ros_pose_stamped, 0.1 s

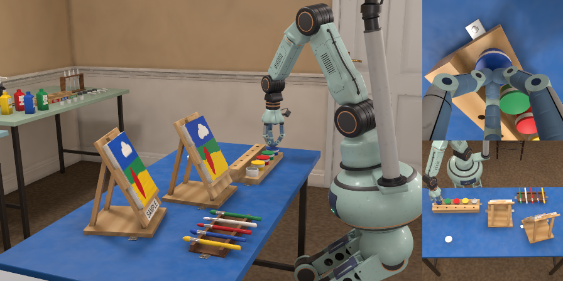R 252 -282 69, -1 0 -100, -26 97 0, 0, tips 0 -8 145, 6 4 144, -6 4 144. Base. Camera 267 1743 608, 12 -96 -25, -99 -12 -1
pose: {position: {x: 0.2518, y: -0.2816, z: 0.0688}, orientation: {x: 0.131, y: -0.991, z: 0.002, w: 0.003}}
gripper: {position: 0.0000}
thumb: {thumb_x: 0.0000, thumb_y: -0.0075, thumb_z: 0.1445}
index: {index_x: 0.0063, index_y: 0.0036, index_z: 0.1442}
middle: {middle_x: -0.0063, middle_y: 0.0037, middle_z: 0.1442}
base: {forward: 0.0000, left: 0.0000, turn_left: 0.000}

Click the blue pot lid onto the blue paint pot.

pose: {position: {x: 0.2529, y: -0.2816, z: 0.1017}, orientation: {x: 0.131, y: -0.991, z: 0.000, w: 0.004}}
gripper: {position: 0.0409}
thumb: {thumb_x: 0.0000, thumb_y: -0.0348, thumb_z: 0.1470}
index: {index_x: 0.0299, index_y: 0.0171, index_z: 0.1467}
middle: {middle_x: -0.0295, middle_y: 0.0168, middle_z: 0.1467}
base: {forward: 0.0001, left: -0.0001, turn_left: 0.000}
